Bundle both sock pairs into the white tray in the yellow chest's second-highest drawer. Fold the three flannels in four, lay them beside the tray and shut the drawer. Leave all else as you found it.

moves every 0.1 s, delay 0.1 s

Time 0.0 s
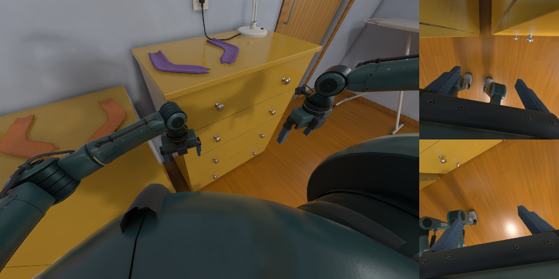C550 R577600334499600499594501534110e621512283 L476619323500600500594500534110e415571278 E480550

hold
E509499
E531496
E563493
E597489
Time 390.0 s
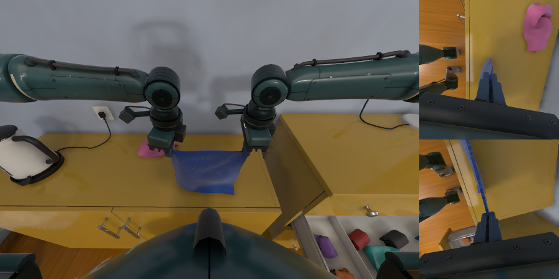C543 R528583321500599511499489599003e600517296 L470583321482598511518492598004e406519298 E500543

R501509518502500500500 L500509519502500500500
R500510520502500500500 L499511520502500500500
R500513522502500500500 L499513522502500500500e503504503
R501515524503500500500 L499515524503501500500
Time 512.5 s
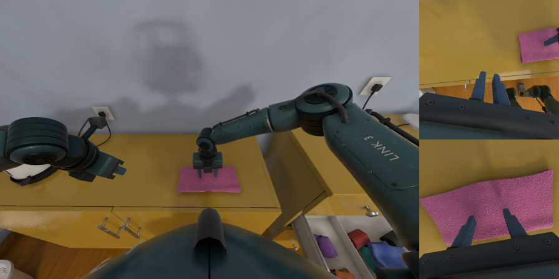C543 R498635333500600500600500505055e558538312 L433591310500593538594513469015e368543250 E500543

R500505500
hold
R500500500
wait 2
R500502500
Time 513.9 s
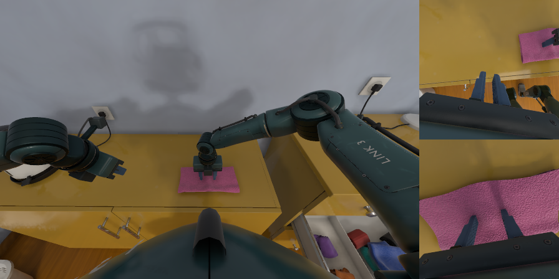C543 R498639333500600500600500505047e557542312 L433591310500593538594513469015e368543250 E500543

R500503500500500500490
R500503500500500500490
hold
R501504500500500500503
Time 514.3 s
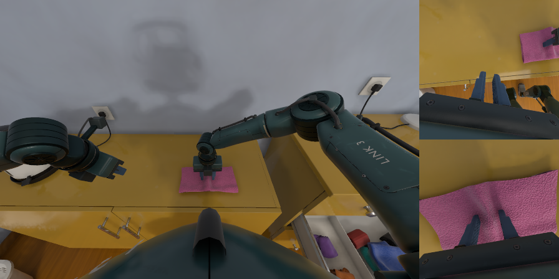C543 R498639333500600500600500505038e557542312 L433591310500593538594513469015e368543251 E500543

R501504500500500500495
hold
hold
hold
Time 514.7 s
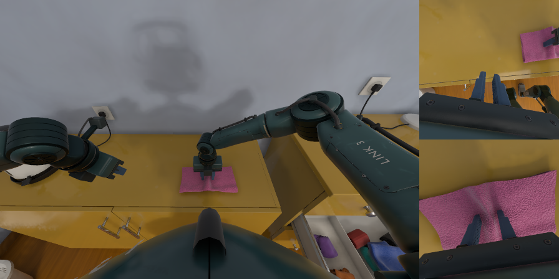C543 R498639333499600500600501505033e557542312 L433591311500593538594513469015e368543251 E500543

R501503500500500500492
hold
R501504499
hold
R501504499499500499493
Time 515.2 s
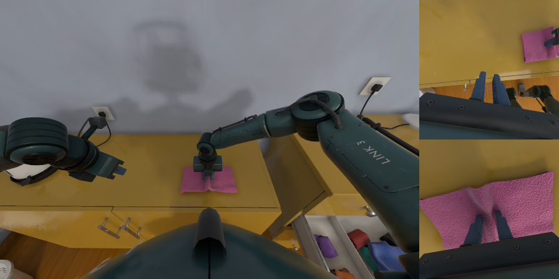C543 R498639333499600500600501505026e557542312 L433591310500593538594513469015e368543251 E500543

hold
R500504500500500500492
R500504500500500500500
R501504500500500500493
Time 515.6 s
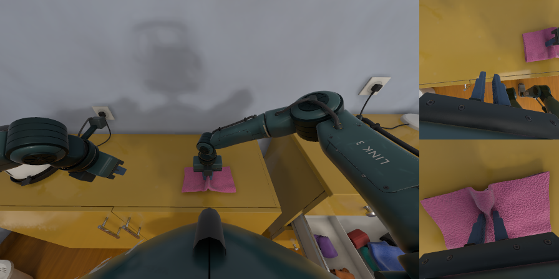C543 R498639333500600500600500505015e557542312 L433591311500593538594513469015e368543251 E500543

hold
R501504500500500500494
R501504499499500500494
R501504500499500500494
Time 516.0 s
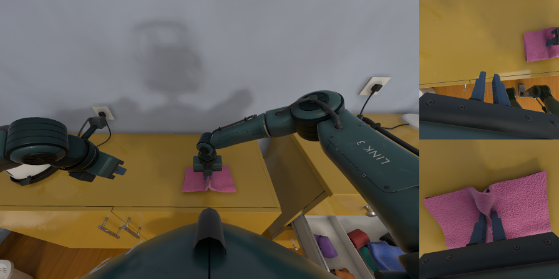C543 R498639333500600500600500505012e557542312 L433590311500593538594513469015e368543251 E500543

R501504500
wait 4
R501503500
hold
hold
R501494500
R501483500500500499500
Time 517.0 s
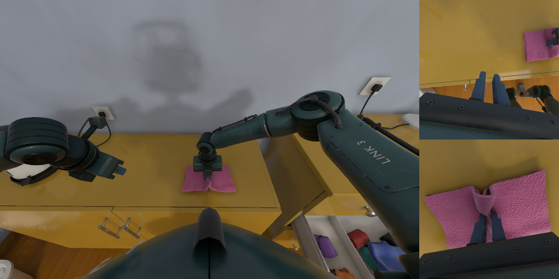C543 R498639333499600500600501505011e558541312 L433590311500593538594513469015e368543251 E500543

R501477500
R500475500
R500474500
R501474500e506480498
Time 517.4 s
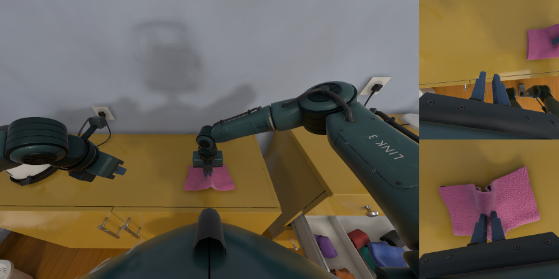C543 R498631333500600500600500505009e559537312 L433590310500593538594513469015e368543250 E500543

R502473499
R503472499500501500500
R504472499
R505472498
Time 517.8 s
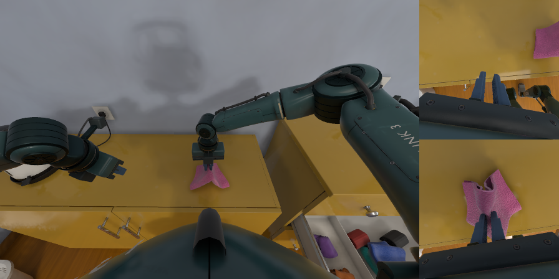C543 R499619333500600500600500504009e562529311 L433591310500593538594513469015e368543250 E500543

R506473497500501500500
R510477496
R517483494e516484494
R523488492
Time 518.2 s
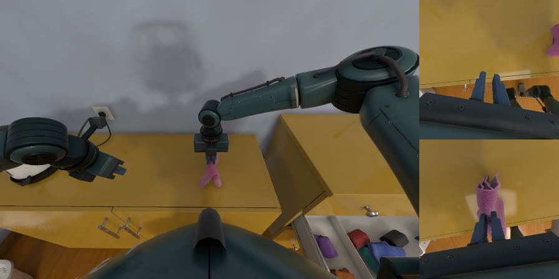C543 R502608332500600500600500503009e568522310 L433591310500593538594512469015e368543250 E500543

R528492490500501499500
R531495489
R533497489
R533498488499501500500
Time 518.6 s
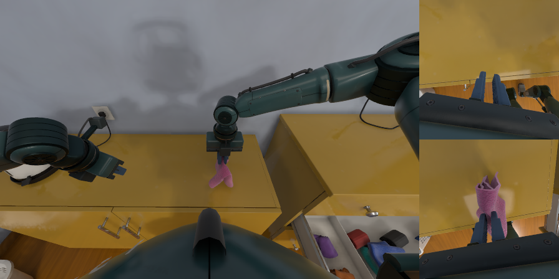C543 R513604328500600501600500502009e578517306 L433591310500593538594512469015e368543250 E500543

R535499488e531494485
R536500487
R536501486
R537502486
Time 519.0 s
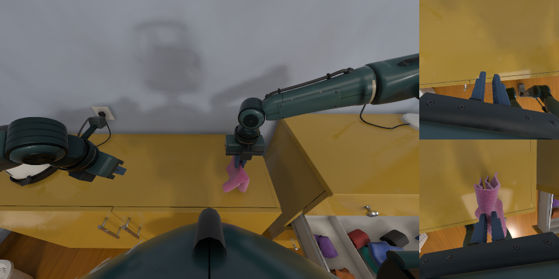C543 R530603322500600500600500501009e596515298 L433590310500593538594512469015e368543250 E500543

R538502486e537509478
R534502488e534512478
R521502493e520508486
R508501497
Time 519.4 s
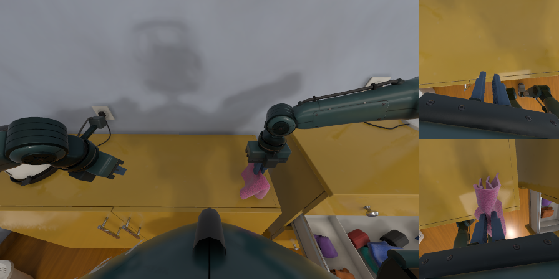C543 R543604317500600500600500501009e607518291 L433590310500593538594512469015e368543250 E500543

hold
hold
hold
hold
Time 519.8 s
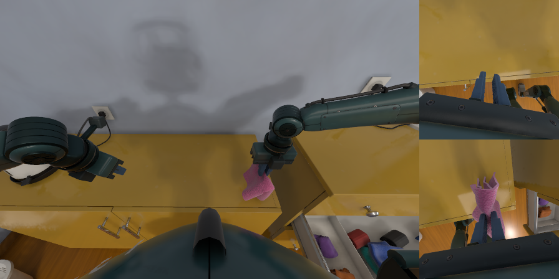C543 R546604316500600500600500501009e609519290 L433590310500593538594513469015e368543250 E500543

hold
hold
hold
hold
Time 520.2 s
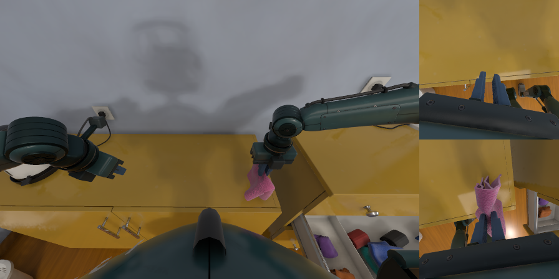C543 R546604316500600500600500501009e609519290 L433590310500593538594513469015e368543250 E500543

hold
hold
hold
hold
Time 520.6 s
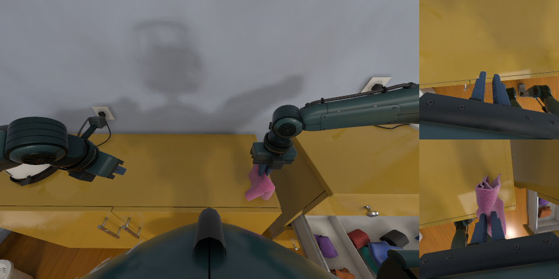C543 R545604316500600500600500501009e609519290 L433590310500593538594513469015e368543250 E500543

hold
hold
hold
hold
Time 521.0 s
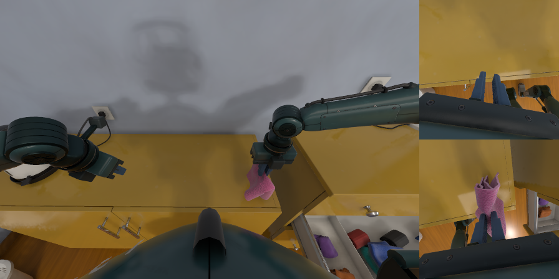C543 R545604316500600500600500501009e609519290 L433590310500593538594513469015e368543250 E500543

hold
hold
hold
hold
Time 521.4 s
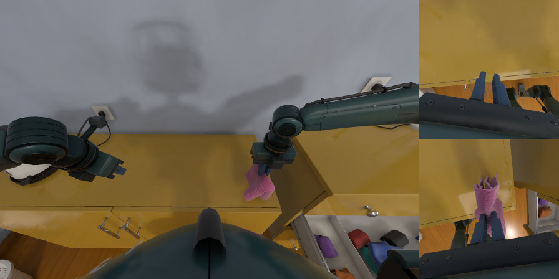C543 R545604316500600500600500501009e609519290 L433590310500593538594513469015e368543250 E500543

hold
hold
hold
hold
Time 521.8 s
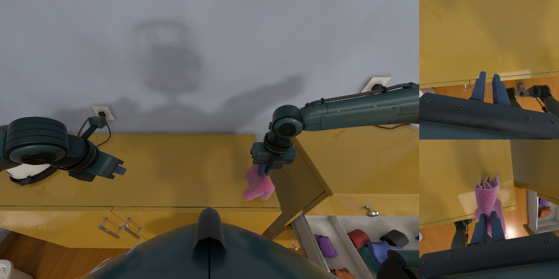C543 R545604316500600500600500501009e609519290 L433590310500593538594513469015e368543250 E500543

hold
hold
hold
hold
